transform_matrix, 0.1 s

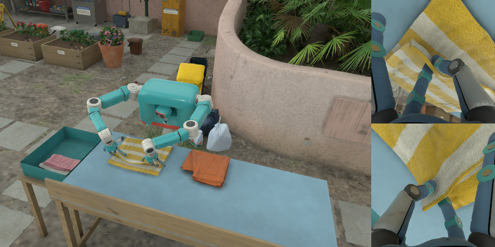R 484 -254 857, -37 3 -93, 93 -5 -37, 0, tips 0 -3 124, 83 0 119, 0 9 126, -76 0 122. L 504 32 855, -37 1 -93, 93 -4 -37, 0, tips 0 6 125, 75 0 122, 0 -4 126, -75 0 122. Base. Camera 1855 524 2095, -82 -18 -54, -24 97 5
right matrix: 0.055 0.927 -0.372 0.484 0.998 -0.048 0.028 -0.254 0.008 -0.373 -0.928 0.857; gripper: 0.000; thumb: 0.000 -0.003 0.124; index: 0.083 0.000 0.119; middle: 0.000 0.009 0.126; ring: -0.076 0.000 0.122
left matrix: 0.041 0.927 -0.373 0.504 0.999 -0.041 0.009 0.032 -0.007 -0.373 -0.928 0.855; gripper: 0.000; thumb: 0.000 0.006 0.125; index: 0.075 0.000 0.122; middle: 0.000 -0.004 0.126; ring: -0.075 0.000 0.122
base: 0.000 0.000 0.000

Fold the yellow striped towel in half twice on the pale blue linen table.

right matrix: 0.052 0.925 -0.377 0.484 0.999 -0.047 0.023 -0.254 0.003 -0.378 -0.926 0.857; thumb: 0.000 0.023 0.105; index: 0.085 0.000 0.117; middle: 0.000 -0.029 0.094
left matrix: 0.041 0.927 -0.373 0.504 0.999 -0.041 0.008 0.032 -0.008 -0.373 -0.928 0.855; thumb: 0.000 -0.022 0.104; index: 0.076 0.000 0.122; middle: 0.000 0.033 0.093; ring: -0.076 0.000 0.121
